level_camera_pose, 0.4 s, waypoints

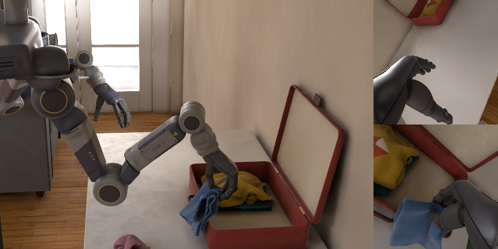R 95 729 1425, -19 98 -2, 97 19 13, 4, tips 17 41 122, 22 61 126, 3 60 126, -13 55 122, -27 55 109. L -263 736 1981, 0 100 0, -89 0 46, 96, tips 15 13 123, 21 -106 124, 4 -107 125, -13 -107 121, -28 -104 102. Base. Camera 858, 1 35 94, 100 -2 0
R524682606481598498597519513004t500500500i500500500m500500500r500500500l500500500 L434684745500600500411500546096t500500500i500500500m500500500r500500500l500500500 B500500500

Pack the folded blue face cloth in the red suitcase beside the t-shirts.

R544698609466594496593534512000t503531483i498478491m501488494r500498499l500499500 Lm500499500l501500500
